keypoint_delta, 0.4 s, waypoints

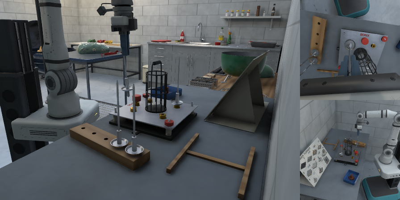R -88 89 822, 4 100 1, 29 -2 96, 5. Base. Camera 356, 0 31 95, 100 -1 0

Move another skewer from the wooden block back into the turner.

R555483606497501506494501497 B500500500
